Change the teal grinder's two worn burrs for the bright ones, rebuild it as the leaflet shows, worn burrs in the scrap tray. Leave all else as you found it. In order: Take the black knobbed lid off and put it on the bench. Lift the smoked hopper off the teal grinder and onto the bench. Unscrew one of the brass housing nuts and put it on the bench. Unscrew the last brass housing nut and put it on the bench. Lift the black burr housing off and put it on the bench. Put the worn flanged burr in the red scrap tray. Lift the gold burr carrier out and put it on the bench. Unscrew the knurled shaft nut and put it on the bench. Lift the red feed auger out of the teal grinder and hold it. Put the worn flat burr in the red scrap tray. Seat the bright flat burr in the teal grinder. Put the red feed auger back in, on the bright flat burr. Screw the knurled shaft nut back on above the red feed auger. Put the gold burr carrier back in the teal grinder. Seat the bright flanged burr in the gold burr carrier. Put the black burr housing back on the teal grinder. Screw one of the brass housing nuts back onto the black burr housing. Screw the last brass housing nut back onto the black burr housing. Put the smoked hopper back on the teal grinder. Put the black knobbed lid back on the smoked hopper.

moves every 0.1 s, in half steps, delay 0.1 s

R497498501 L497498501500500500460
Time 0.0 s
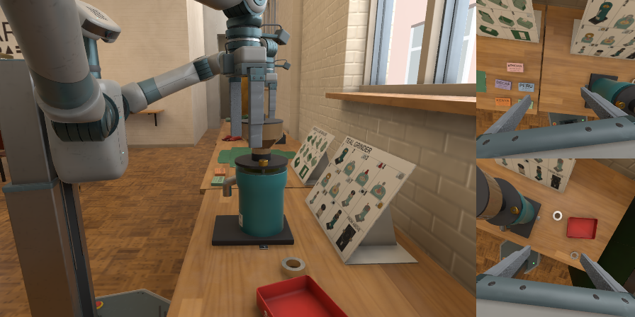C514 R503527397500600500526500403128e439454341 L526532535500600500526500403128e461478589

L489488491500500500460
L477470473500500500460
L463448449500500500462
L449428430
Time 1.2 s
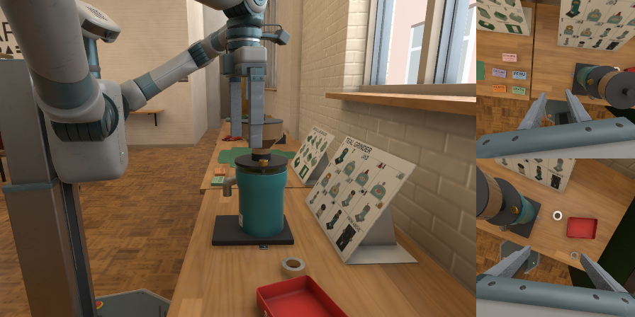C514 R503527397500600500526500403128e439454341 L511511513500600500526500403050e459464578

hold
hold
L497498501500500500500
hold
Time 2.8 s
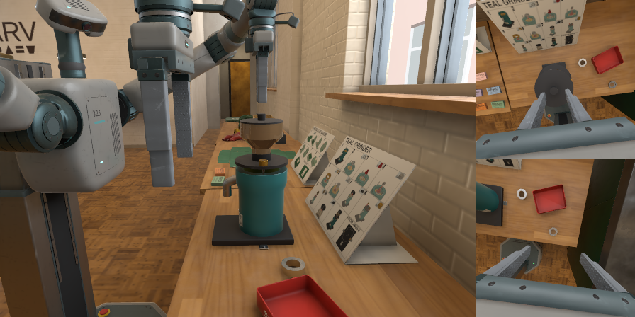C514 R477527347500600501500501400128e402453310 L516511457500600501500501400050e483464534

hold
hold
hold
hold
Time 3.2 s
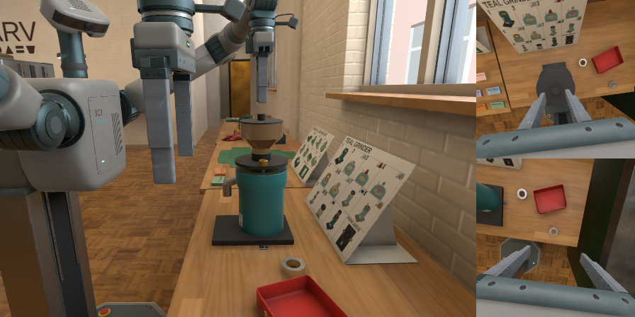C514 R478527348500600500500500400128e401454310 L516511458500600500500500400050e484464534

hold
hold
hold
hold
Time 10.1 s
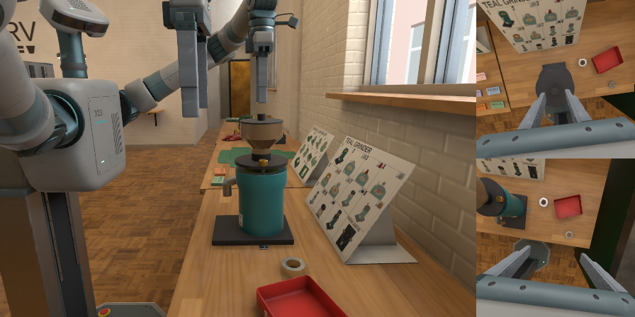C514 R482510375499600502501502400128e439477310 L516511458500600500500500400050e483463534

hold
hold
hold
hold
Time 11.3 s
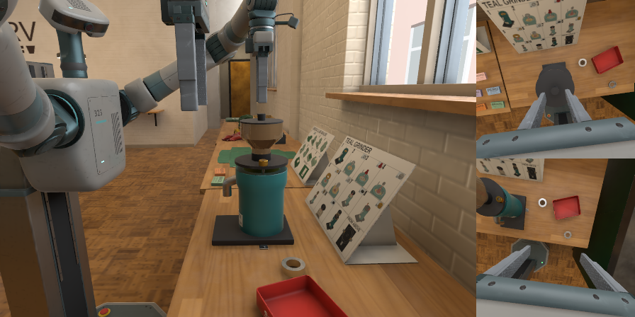C514 R482508376500600500501500400128e439475311 L516511458500600500500500400050e483463534

R497498501498500499500 L497548507
L497566507
L498568506
L497548503
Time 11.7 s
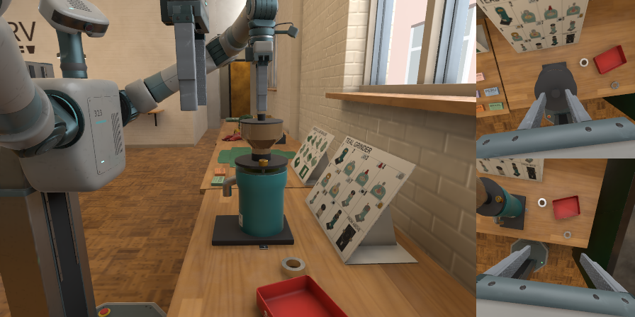C514 R481508376500600500501500400128e439474311 L516518458500600500500500400050e484466535

R499498506500500500460e502492505 L497526501500500500464
R510498528500500500460e507472518
R523498553500500500460e524458536 L497498503
R536498579500500500460e544452554
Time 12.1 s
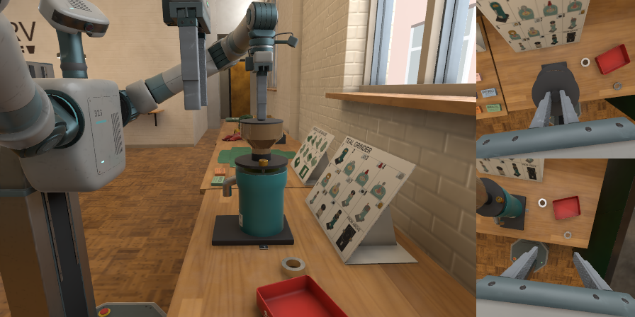C514 R482508377500600500501500400088e439473311 L516522458500600500500500400022e486469537

R544498595500502500460e560454567
R548498601500502500460 L499494502
R549498604500502500460 L497490501
R548498606 L495474507
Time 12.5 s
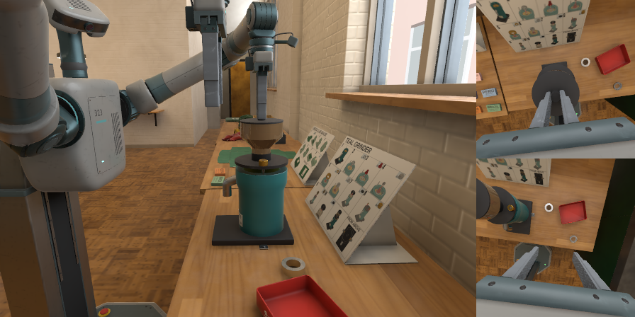C514 R489508391499600499500499400073e446465320 L516522459500600500500500400022e486469537

R550498606501500498476 L490460518
R549498608e564472588 L481454550
R550500606e561476591 L467458586
R549498608e559478595 L457472616
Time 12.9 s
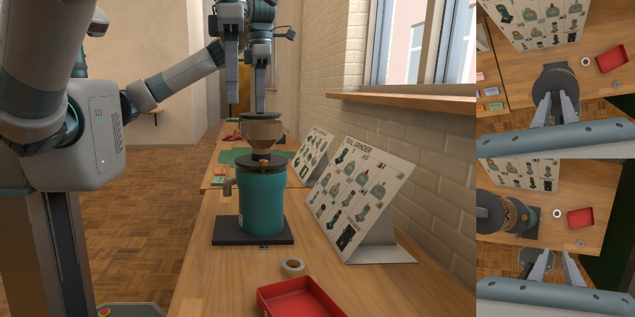C514 R498508407499600499500499400034e457460333 L515517462500600500500500400022e484467538

R549498608e559484597 L450484631
R550498606e558488599 L447492638
R551502605e554492602 L447496638
R552504603e552494603 L447500638
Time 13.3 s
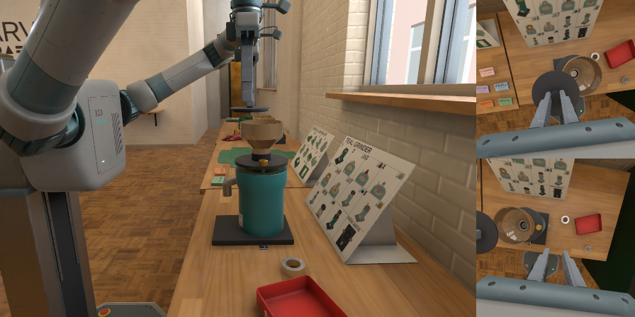C514 R506508424499600499500499400034e466457348 L508514482501600500500500400022e478467556

R550510602501502498500 L445504638e431516621
R543528592 L446514636e421514618
R535548576 L447530634e420526616
R523564549 L451550625e425544609
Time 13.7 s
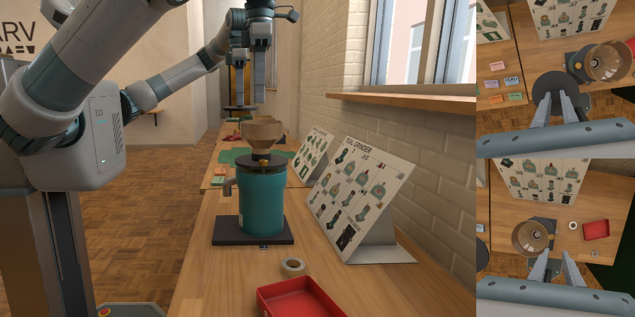C514 R514511439499600499499499400034e473456364 L500516503501600500500500400022e468469576

R513568525 L456568614e433560602
R503552508 L459588600e439570591
L464602589e446576581
L468616575e452580571
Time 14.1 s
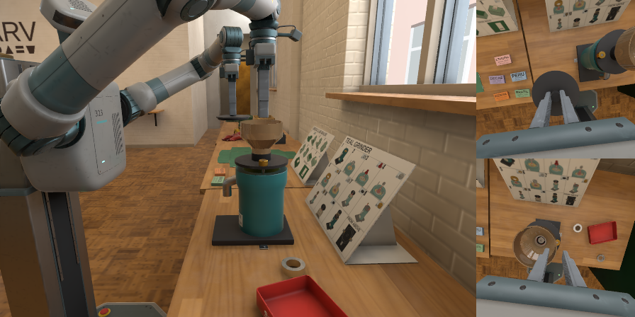C514 R516520444500600499499499400034e477460369 L494527521500600500500500400022e456477593

L472624564e456578562
L476632551
L480636541
L483638534
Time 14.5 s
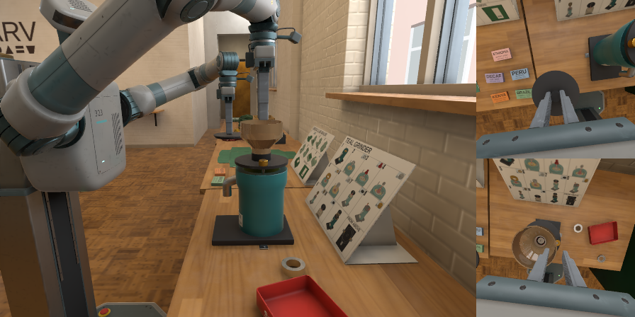C514 R516521444500600500499500400034e478461368 L490547532500600500500500400022e448489603

L486640527
L489640521
L490642518
L491642511
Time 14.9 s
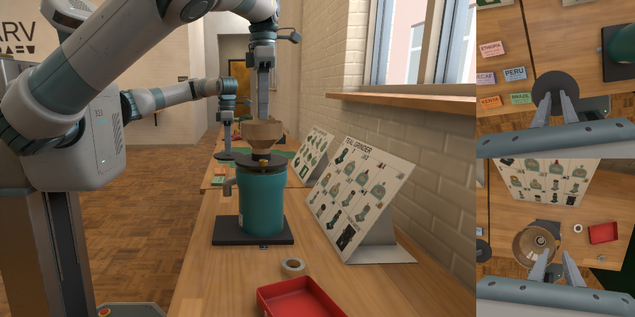C514 R516521444500600500499500400034e478461368 L488569536500600500500500400022e445501608

L494642508
L494640504e506558501
L495634502
L496612500
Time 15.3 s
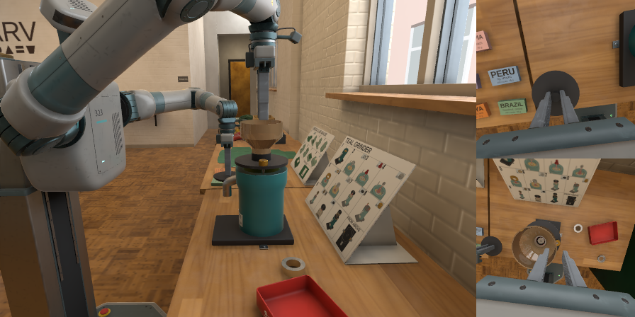C514 R516521444500600500499500400034e478461368 L488591538499600500500500400022e444512610

L496586498
L498550499
L498524499
hold
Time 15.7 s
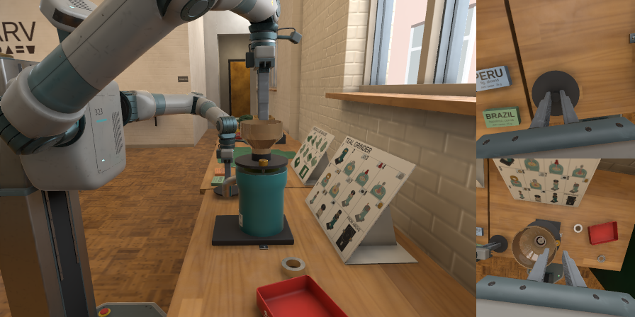C514 R516521444500600500499500400034e478460368 L487605538500600500500500400022e446518609

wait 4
R499498497
R498500495 L497494497
R499500493
hold
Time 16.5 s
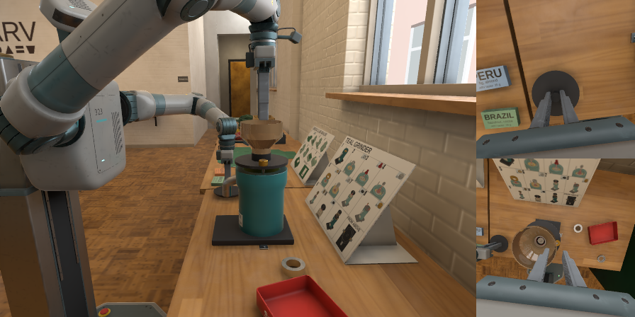C514 R516521444500600500499500400034e478460368 L487605538500600500500500400022e446519609

hold
hold
hold
R497520501 L498512499
R497542503 L498522499
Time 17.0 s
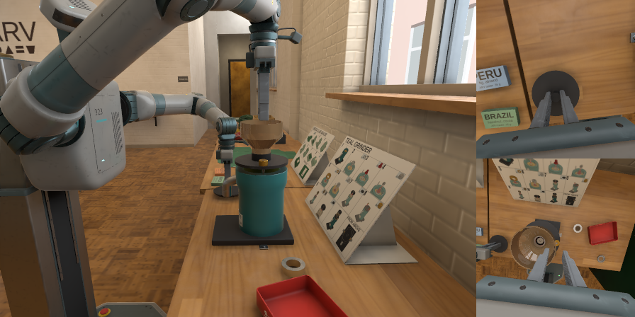C514 R516521443500600500499500400034e478460367 L487605538500600500500500400022e446518609

R497562501 L498524499
R498564499 L499514497500500500528
R496546498
R496524498502500501466 L499498497
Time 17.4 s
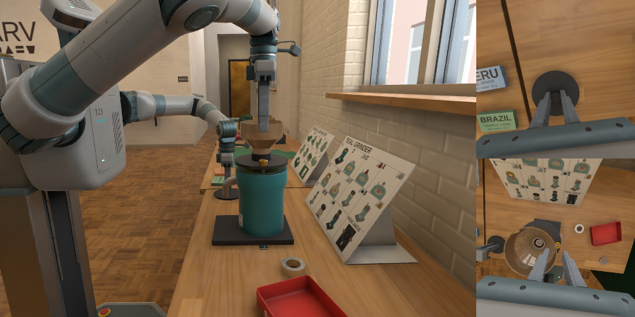C514 R516530444500600499499499400034e480464367 L487608538500600500500500400040e446520609

L498496499
R499498497 L498490499
L498466499501506498500
L499436497500514500500
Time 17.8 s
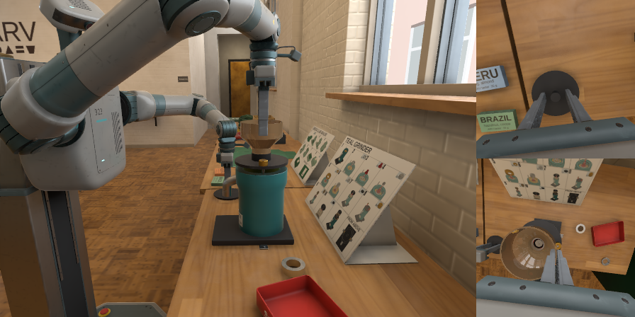C514 R516532444500600500499500400004e481466366 L487608538500600500500500400050e446520609

R497494497e502502505 L499398497500524500500e493454506
R497490497e497496507 L498372495500532500500e492442503
R496476498 L499354491500538500500e499438497
R495462496 L502348486500542500500e506438492
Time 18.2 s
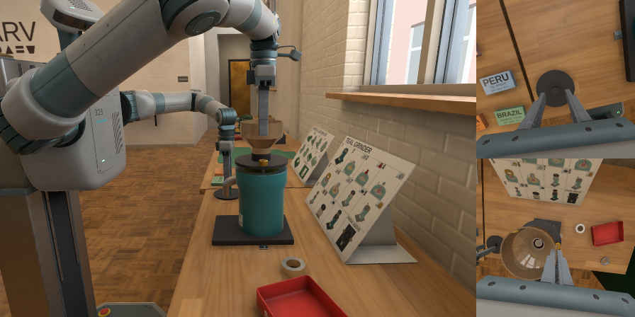C514 R516531444499600500499500400004e480466366 L488593538500600500488500401050e445514610

R483452478 L505348478500546500500e516436483
R468450452 L510348472502548501500e525430478
R450458420 L515350461502552501500
R434470395 L520354448502554501500
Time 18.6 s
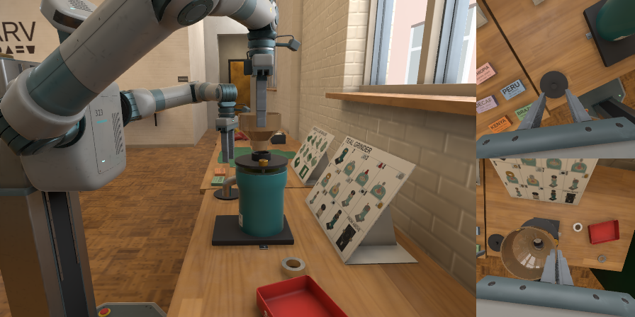C514 R514525440500600500499500400004e478462364 L489570535501600500464500407050e445504609

R425484381500498500500 L527366431502550501500
R421492375 L534378416500546500485
R419498374e429516381 L541400398500544500500e585434413
R420504377 L550420384500542500500e593442399
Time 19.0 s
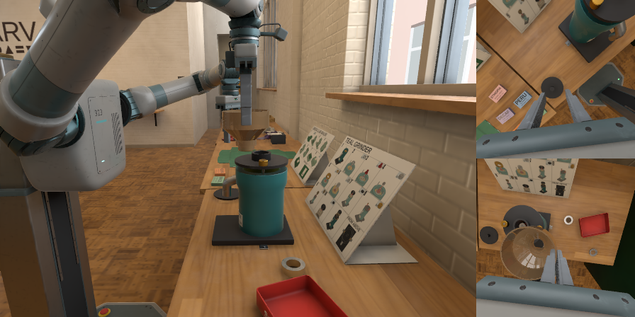C514 R503522422501600500500500400004e469462347 L494549524501600500441500420037e454494601

R424528383 L555446371500542500500e598452388
R432556395 L558468364500540500500e600468379
R445590415 L562484361500538500500e595478375
R458614436 L562494361500538500500e590488371
